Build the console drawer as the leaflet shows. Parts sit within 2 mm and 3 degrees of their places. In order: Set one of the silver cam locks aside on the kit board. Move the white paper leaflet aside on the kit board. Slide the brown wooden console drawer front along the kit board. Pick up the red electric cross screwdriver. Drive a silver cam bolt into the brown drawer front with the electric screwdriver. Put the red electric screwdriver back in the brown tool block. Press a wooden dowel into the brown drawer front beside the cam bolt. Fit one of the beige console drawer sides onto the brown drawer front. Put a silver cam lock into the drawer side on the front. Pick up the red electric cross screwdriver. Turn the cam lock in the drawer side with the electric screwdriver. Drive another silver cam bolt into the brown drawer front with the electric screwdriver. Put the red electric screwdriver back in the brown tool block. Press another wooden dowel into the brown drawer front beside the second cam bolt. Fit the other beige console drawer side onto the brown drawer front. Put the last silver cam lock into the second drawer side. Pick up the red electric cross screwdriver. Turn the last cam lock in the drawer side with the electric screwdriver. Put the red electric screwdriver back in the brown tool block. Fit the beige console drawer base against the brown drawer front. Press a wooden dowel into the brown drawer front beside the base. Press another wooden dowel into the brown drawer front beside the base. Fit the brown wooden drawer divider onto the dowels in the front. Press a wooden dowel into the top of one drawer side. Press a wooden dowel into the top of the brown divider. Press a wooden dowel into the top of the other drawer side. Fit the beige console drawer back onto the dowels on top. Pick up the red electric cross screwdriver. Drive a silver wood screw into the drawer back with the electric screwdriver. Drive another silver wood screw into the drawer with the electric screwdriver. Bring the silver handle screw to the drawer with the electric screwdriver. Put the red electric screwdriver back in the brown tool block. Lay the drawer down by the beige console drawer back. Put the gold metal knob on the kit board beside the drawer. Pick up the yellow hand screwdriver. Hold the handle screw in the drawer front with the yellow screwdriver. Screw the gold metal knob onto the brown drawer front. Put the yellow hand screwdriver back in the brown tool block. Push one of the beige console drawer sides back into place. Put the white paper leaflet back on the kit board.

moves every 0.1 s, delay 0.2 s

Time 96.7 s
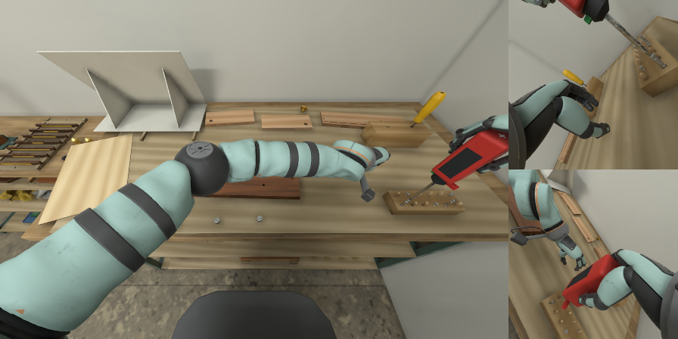C552 R597564307497600501466498594035t509516604i514563605m502564605e632561231 L581601333532590530418542461034t513484605i518438605m504437605e475560298 E500542

L499498499
R499502499t507544479m501479491
R499503499
R499499499
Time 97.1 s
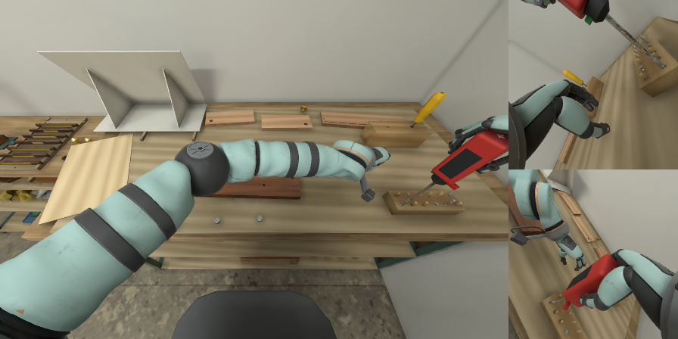C552 R597565307497600501466498594035t508516604i514563605m502564605e632562231 L581601333531590530418542460034t513484605i518438605m504437605e475560298 E500542

hold
R498497498
hold
hold
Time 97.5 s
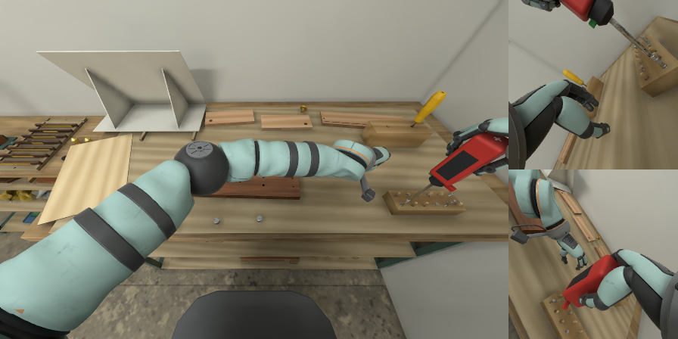C552 R597565307497600501466498594035t509516604i513563605m501564605e632563230 L581601333531590530418542461034t513484605i518438605m504437605e475560298 E500542

Rt507544479m502480492
hold
R499496498
Ri504469489m504481493
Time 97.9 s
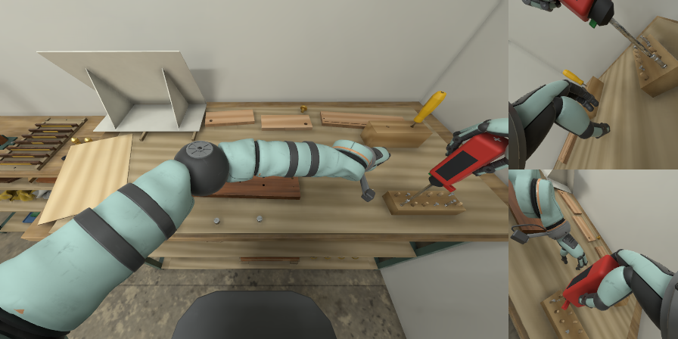C552 R597566307496600500466498594035t510516604i513563605m499563605e632563230 L581601333531590530418542460034t513484605i518438605m504437605e475560298 E500542

R499495499
R499495499
R498495499
R498495499
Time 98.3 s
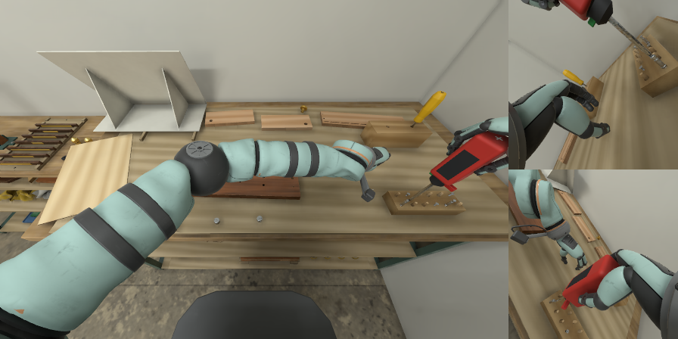C552 R597565307496600500466498594035t510516604i514563605m501564605e632562231 L581601333531590530418542460034t513484605i518438605m504437605e475560298 E500542

R499495498
R499495498
R499495499
R499494499
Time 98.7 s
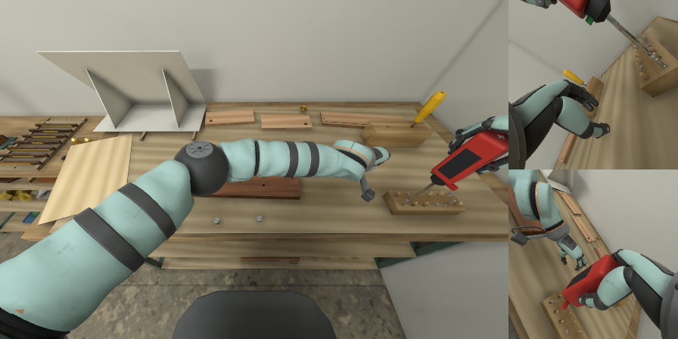C552 R597564307496600500466498594035t510516604i514563605m501564605e632561231 L581601333531590530418542460034t513484605i518438605m504437605e475560298 E500542

R499493498
R498492498
R498491499
R499490499
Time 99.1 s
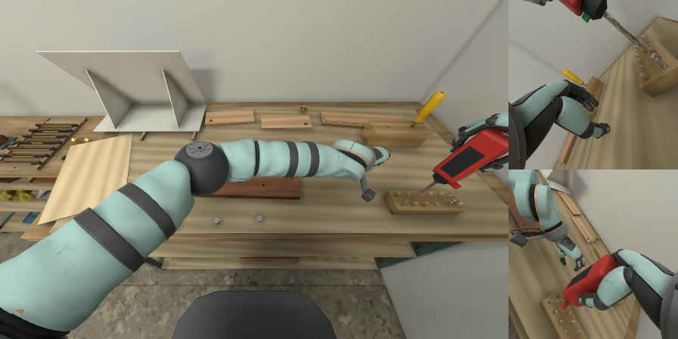C552 R597562307496600500466498594035t510516604i514563605m501564605e632560231 L581601333531590530418542460034t513484605i518438605m504437605e475560298 E500542

R499488498
R499486498
R499485499
R498485499
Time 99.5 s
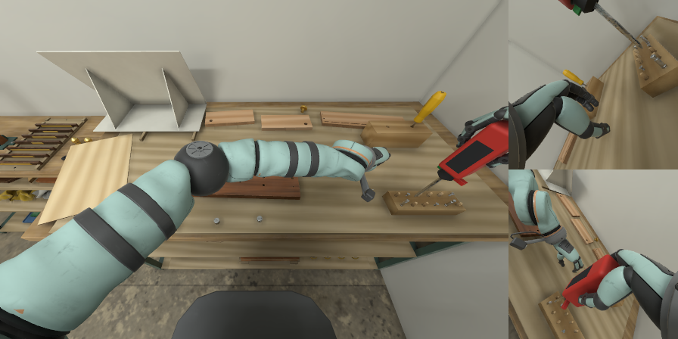C552 R597558307496600500466498594035t510516604i514563605m501564605e632556232 L581601333531590530418542460034t513484605i518438605m504437605e475560298 E500542

R498490498
R499495498
hold
hold
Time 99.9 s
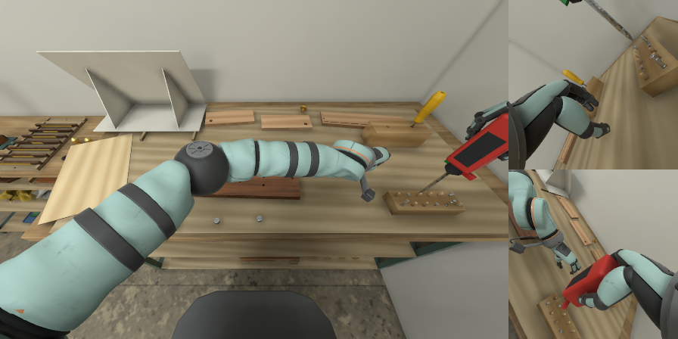C552 R597555307497600501466498594035t510516604i514563605m501564605e632554232 L581601333531590530418542460034t513484605i518438605m504437605e475560298 E500542

R499505499
R498513499
R499514499
R499510499
R498504499
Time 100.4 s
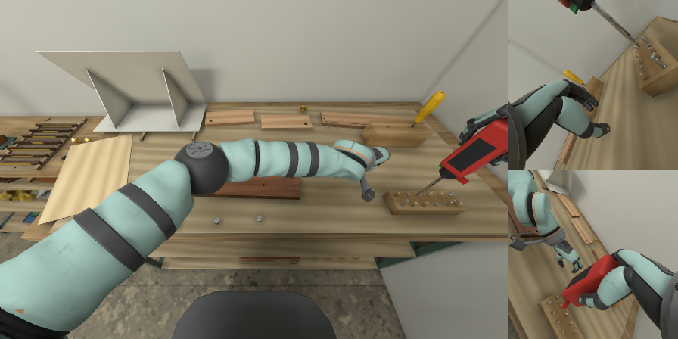C552 R597559307496600500466498594035t510516604i514563605m501564605e632556231 L581601333532590530418542460034t513484605i518438605m504437605e475560298 E500542

hold
hold
R499497498
hold
R500500499499500501500
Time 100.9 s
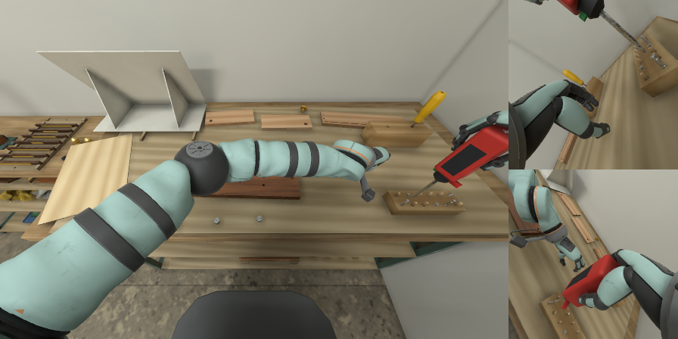C552 R597562308496600500466498594035t510516604i514563605m501564605e632559231 L581601333532590530418542460034t513484605i518438605m504437605e475560298 E500542

R500502499499500502500
R499501499
hold
hold
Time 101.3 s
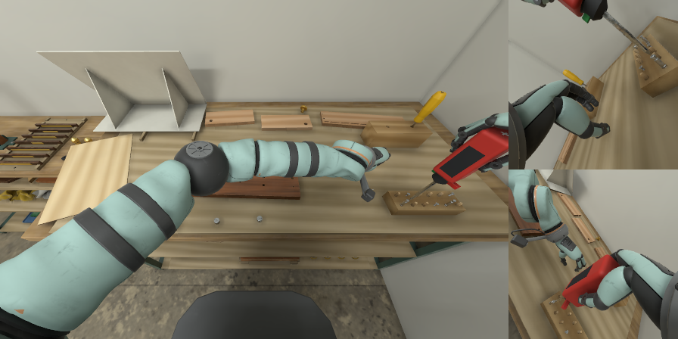C552 R597563308494600499466499594035t510516604i514563605m501564605e632560231 L581601333531590530418542460034t513484605i518438605m504437605e475560298 E500542

hold
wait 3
Re500504502
R498499498
hold
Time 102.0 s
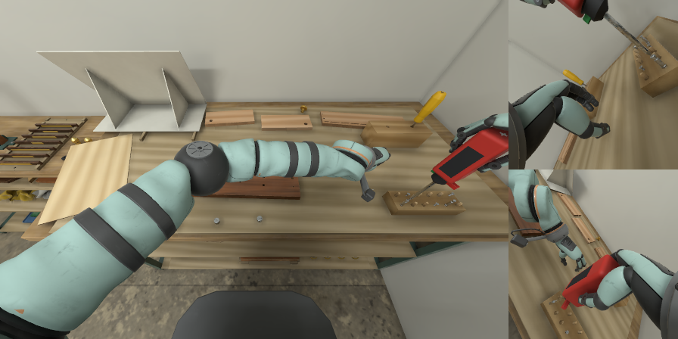C552 R597563308495600500466499594035t510516604i514563605m501564605e632560231 L581601333531590530418542460034t513484605i518438605m504437605e475560298 E500542

R499499499
R499500499
R499501499
hold
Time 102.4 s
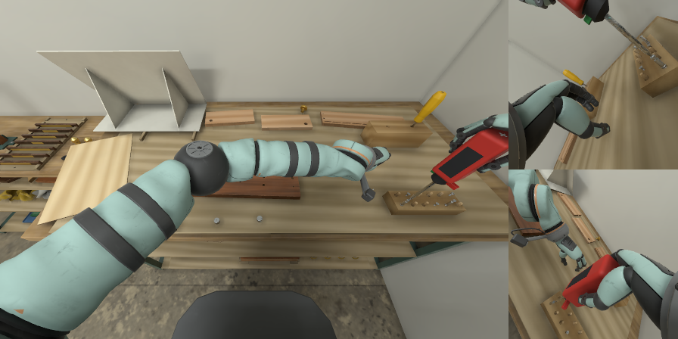C552 R597564308495600500466499594035t510516604i514563605m501564605e632561231 L581601333532590530418542460034t513484605i518438605m504437605e475560298 E500542

R499502499
hold
R499502498
R499503499499500501500
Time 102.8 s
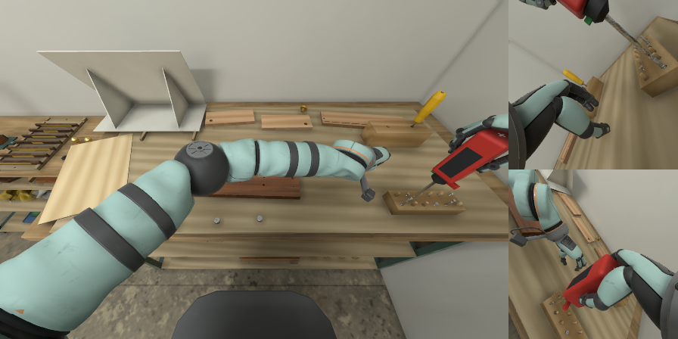C552 R597564308495600500466498594035t509516604i514563605m501564605e632561231 L581601333532590530418542460034t513484605i518438605m504437605e475560298 E500542

R499501499
R498498498
hold
hold
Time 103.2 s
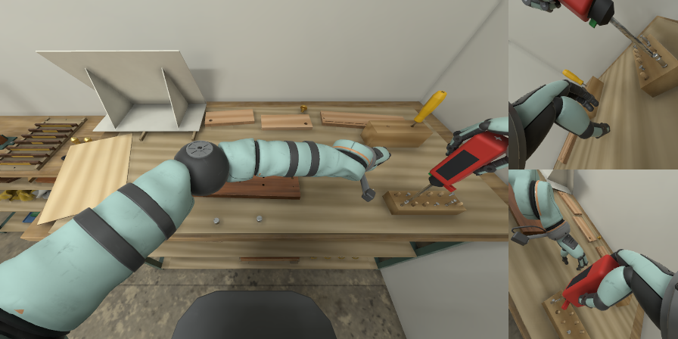C552 R597566307494600499466499594035t509515604i514563605m501564605e632562230 L580601333531590530418542460034t513484605i518438605m504437605e475560298 E500542

hold
hold
hold
hold
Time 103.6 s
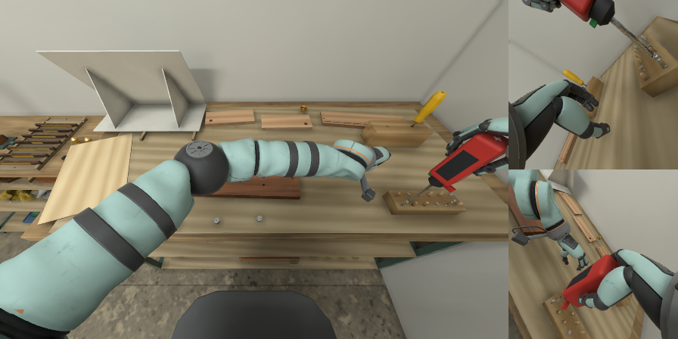C552 R597566307494600499466499594035t509515604i514563605m501564605e632562231 L581601333531590530418542460034t513484605i518438605m504437605e475560298 E500542

R499496499
R499495499
R499494498
R499494498
R498495499
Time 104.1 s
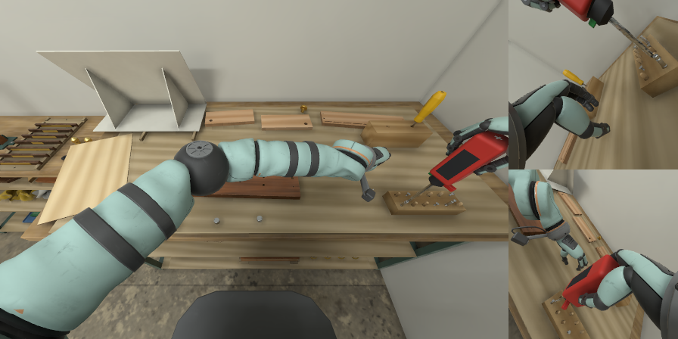C552 R597565308494600499466499594035t509515604i514563605m501564605e632562231 L581601333532590530418542461034t513484605i518438605m504437605e475560298 E500542

R498495499
R499495499
R499495498
R499494498
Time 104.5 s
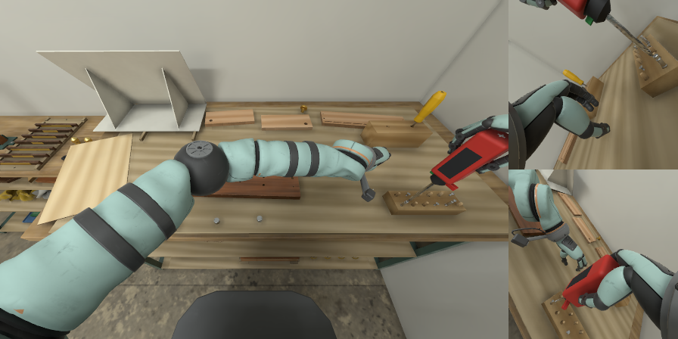C552 R597564307494600499466499594035t509515604i514563605m501564605e632561231 L581601333531590530418542460034t513484605i518438605m504437605e475560298 E500542

R499493499
R499492499
R499491498
R498490498
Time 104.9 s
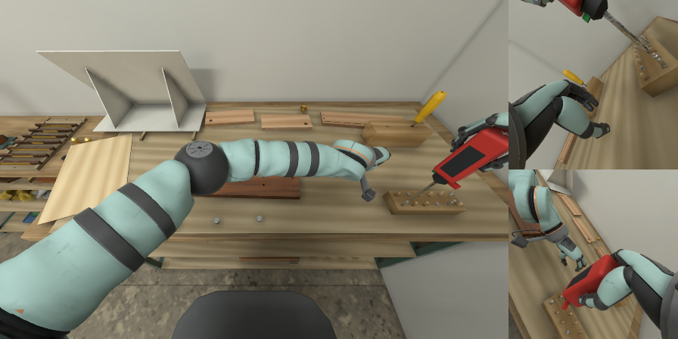C552 R597562307494600499466499594035t509515604i514563605m501564605e632559231 L581601333531590530418542460034t513484605i518438605m504437605e475560298 E500542

R498488499
R499486499
R499485498
R499485498
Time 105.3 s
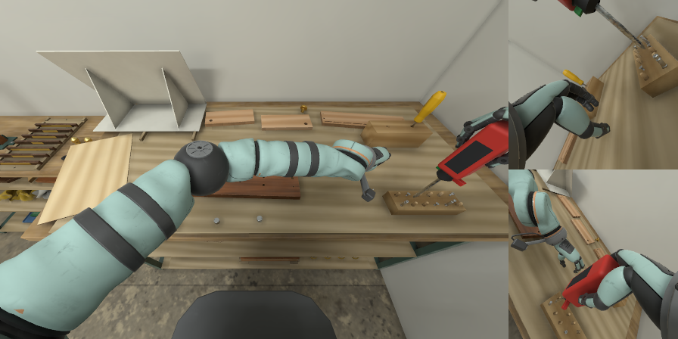C552 R597559307494600499466499594035t509515604i514563605m501564605e632557232 L581601333531590530418542460034t513484605i518438605m504437605e475560298 E500542

hold
R499495499
R499497499
hold
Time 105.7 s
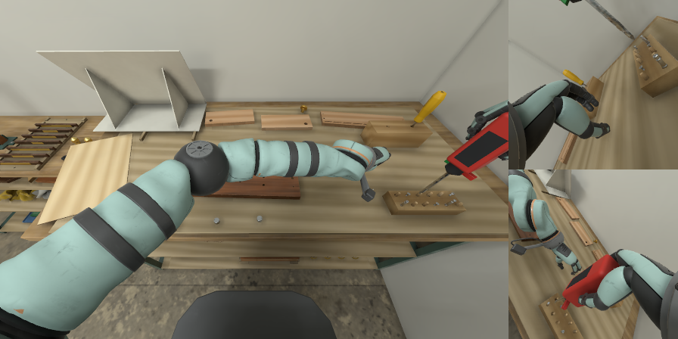C552 R597555307494600499466499594035t509515604i514563605m501564605e632553232 L581601333532590530418542460034t513484605i518438605m504437605e475560298 E500542

R498499498
R498506499t508545479i503470489m502480492
R499513499
R499513498
R499510499i504469488m503482493
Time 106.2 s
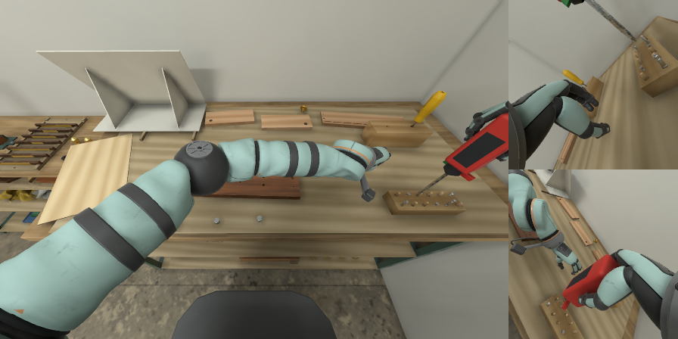C552 R597556308494600499466499594035t510515604i514563605m500564605e633554232 L581601333532590530418542461034t513484605i518438605m504437605e475560298 E500542

R498504499
Rt505545478i503470489
Ri499473491m503481493
R499497498i500472490
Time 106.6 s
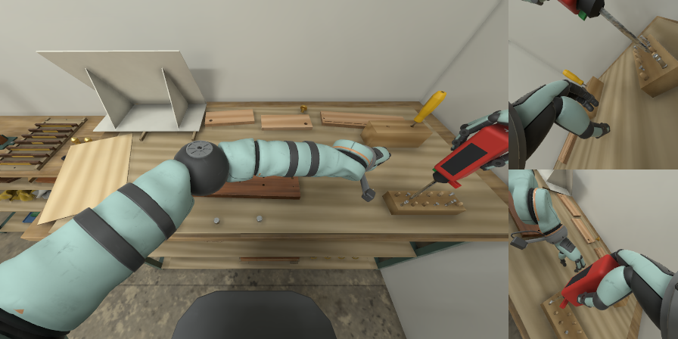C552 R597562308494600499466499594035t512515604i519563605m501563605e632559231 L580601333531590530418542460034t513484605i518438605m504437605e475560298 E500542

R498498498i503470489
R495499495502500497500i499473491m501480492
R491500492504500495500i497475492m501479491
R489500491505500494500i494477493m500478491
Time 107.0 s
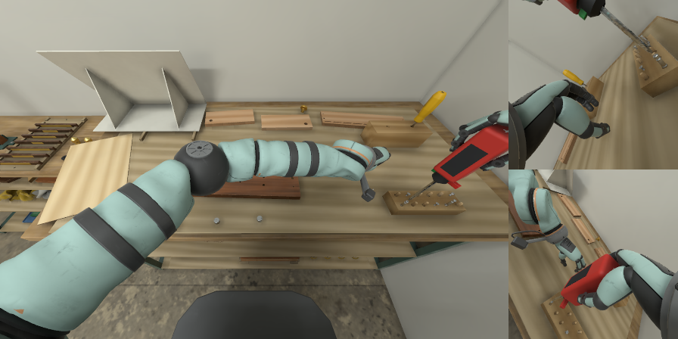C552 R597562307494600499466499594035t511515604i521563605m503564605e632559231 L581601333531590530418542460034t513484605i518438605m504437605e475560298 E500542

R489500491504500494500
R489500491504500494500t508544479i496475491
R490500492504500494500i497473491e500507499
R493499494
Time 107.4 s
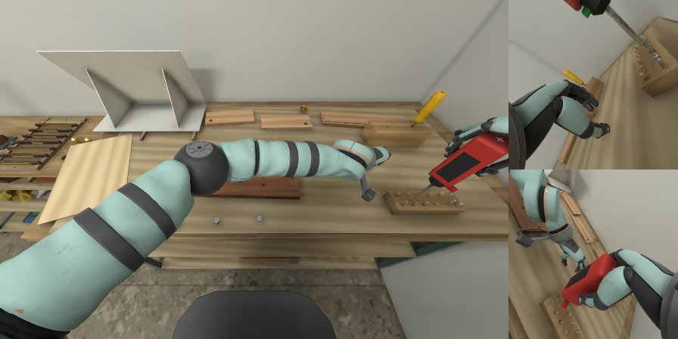C552 R593563305503600505466496594035t510516604i520563605m502564605e632561229 L581601333532590530418542461034t513484605i518438605m504437605e475560298 E500542

hold
hold
hold
R500497500
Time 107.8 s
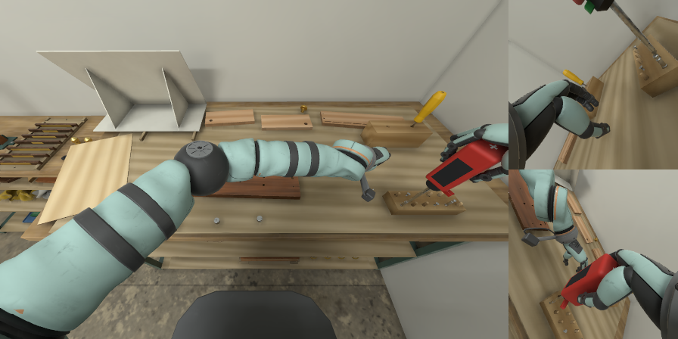C552 R591564303508599509466494594035t511515604i519563605m502564605e632562229 L581601333531590530418542460034t513484605i518438605m504437605e475560298 E500542

hold
R500497500
hold
hold
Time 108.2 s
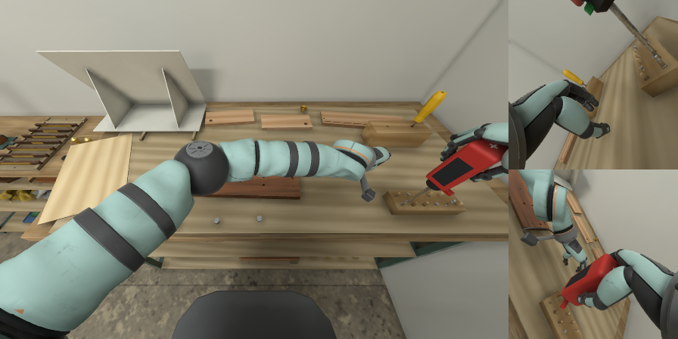C552 R591564303508599509466495594035t511515604i519563605m502564605e632562229 L581601333531590530418542460034t513484605i518438605m504437605e475560298 E500542

hold
hold
R498497498
Rt508545478i498472490
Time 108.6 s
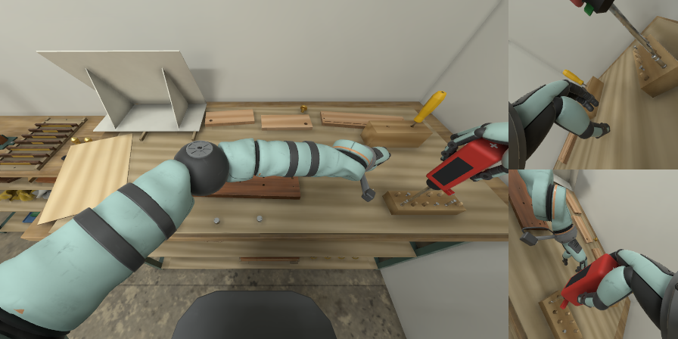C552 R591564303508599509466495594035t511515604i519563605m502564605e632562229 L581601333531590530418542460034t513484605i518438605m504437605e475560298 E500542

hold
hold
R499498499
hold
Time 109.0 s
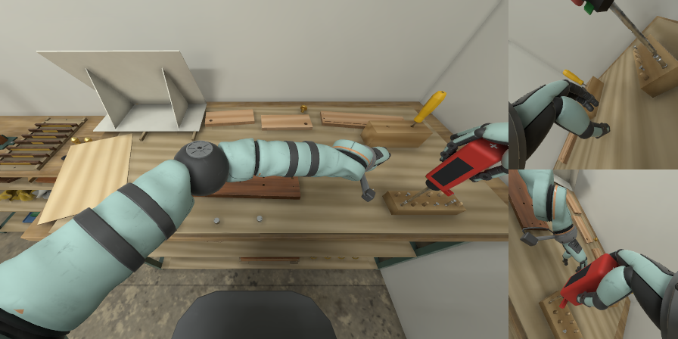C552 R591564303508599509466495594035t513515604i522563605m502564605e632562229 L581601333531590530418542460034t513484605i518438605m504437605e475560298 E500542

R499499499
R499500499
hold
R500500499
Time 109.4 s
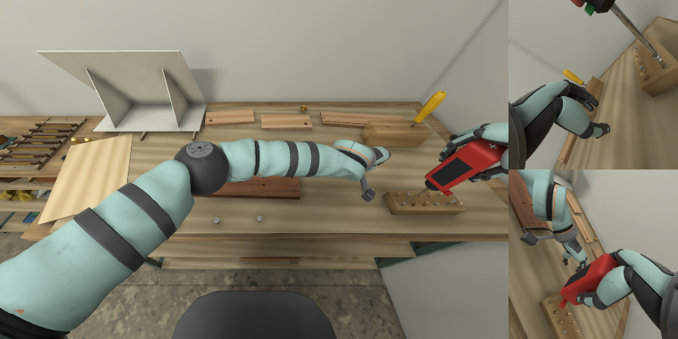C552 R591564303508599509466494594035t513515604i522563605m502564605e632563229 L581601333532590530418542460034t513484605i518438605m504437605e475560298 E500542

hold
R499500498
R499500499
R499501499
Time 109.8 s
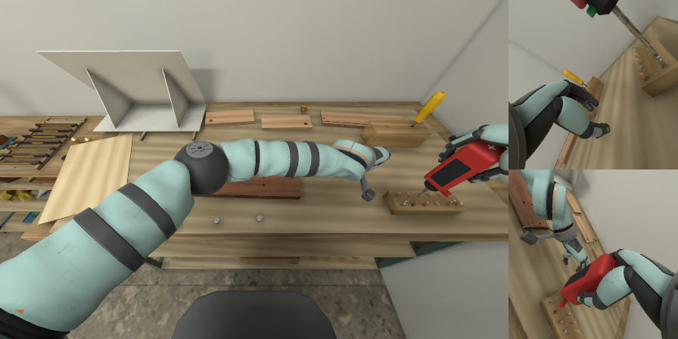C552 R592565303508599509466494594035t513515604i522563605m502564605e632563229 L581601333532590530418542461034t513484605i518438605m504437605e475560298 E500542

R500502500
R500502500
R500503499500500499500
hold
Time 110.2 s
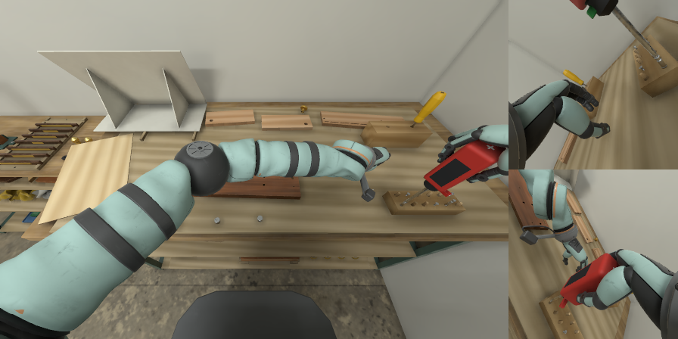C552 R592565304508599509466494594035t513515604i522562605m502564605e632564229 L581601333532590530418542461034t513484605i518438605m504437605e476560298 E500542

hold
hold
hold
Rt508545478i495472489
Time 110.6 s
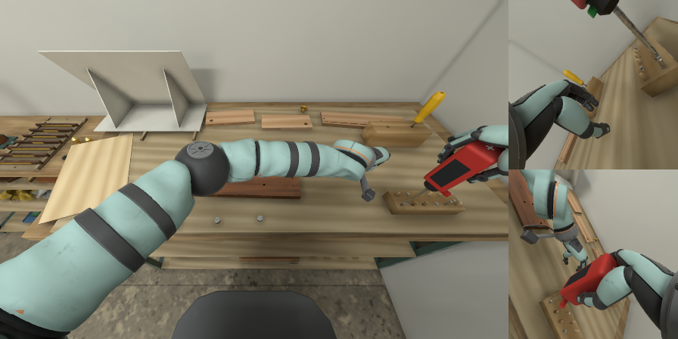C552 R592565304509599509466494594035t513515604i522562605m502564605e633563230 L581601333532590530418542461034t513484605i518438605m504437605e476560298 E500542

R500502500
R500501500
R500500499
R499499499
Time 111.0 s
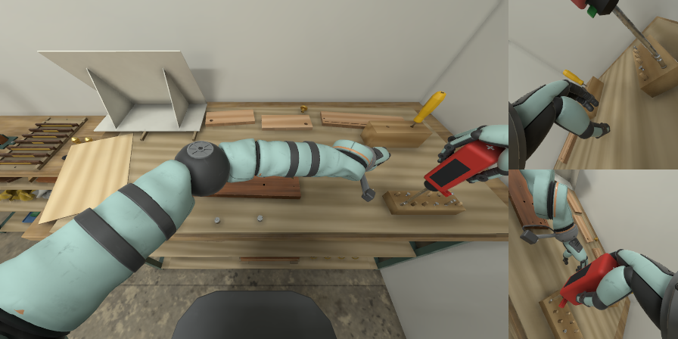C552 R592565304509599509466495594035t514515604i522562605m502563605e632563229 L581601333532590530418542461034t513484605i518438605m504437605e476560298 E500542

R499498499
R498497499
R498496498
R498495498
